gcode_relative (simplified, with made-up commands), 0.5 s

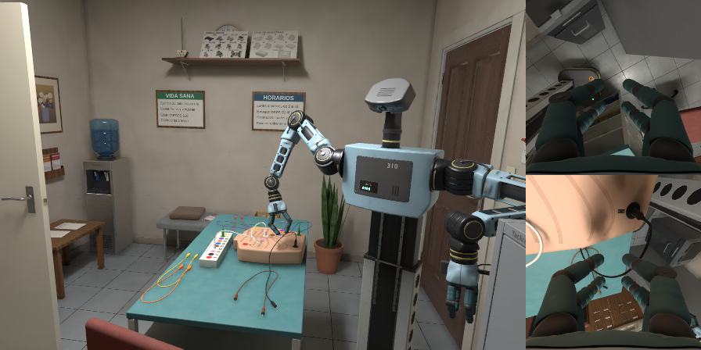R 117 -419 164, 14 39 -91, -51 82 27, 23, tips 19 -20 131, 19 20 131, -19 20 131, -19 -20 131. L 369 318 208, -1 10 -99, 100 1 -1, 24, tips 19 20 131, 19 -20 131, -19 -20 131, -19 20 131. Base. Camera 1286 400 693, -77 -61 -19, -63 78 2

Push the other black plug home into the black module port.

T1 G91 G1 X77.9 Y33.3 Z8.5 A9.7 B16.2 C-31.1 S23.3
T2 G91 G1 X-0.2 Y0.4 Z0.0
